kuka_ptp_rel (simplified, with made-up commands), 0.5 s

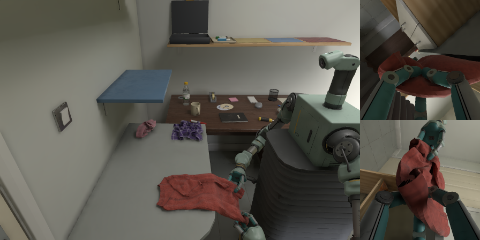R joints 6 32 -48 104 -68 24 101, 374 26 698, 36 93 -9, 36 -5 93, 2, tips 0 -11 144, 8 3 145, -8 2 145. L joints 27 61 -80 95 1 47 -85, 375 174 698, 35 -93 -9, 93 34 17, 3, tips 0 11 144, 8 -1 145, -8 -3 146. Torso joints 269. Base. Camera 600 808 1543, 6 -88 -48, -100 -5 -2

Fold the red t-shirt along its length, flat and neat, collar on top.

R: PTP_REL {A1 -0.14, A2 -0.16, A3 0.24, A4 -0.17, A5 0.08, A6 0.21, A7 -0.55}
R: GRIP(25.6)
R: SET_thumb({thumb_x 0.0, thumb_y -36.6, thumb_z 12.6})
R: SET_index({index_x 42.8, index_y 24.2, index_z 22.8})
R: SET_middle({middle_x -43.2, middle_y 24.8, middle_z 23.1})
L: GRIP(24.3)
L: SET_thumb({thumb_x 0.0, thumb_y 36.9, thumb_z 12.6})
L: SET_index({index_x 43.7, index_y -26.4, index_z 23.5})
L: SET_middle({middle_x -43.7, middle_y -25.9, middle_z 23.7})
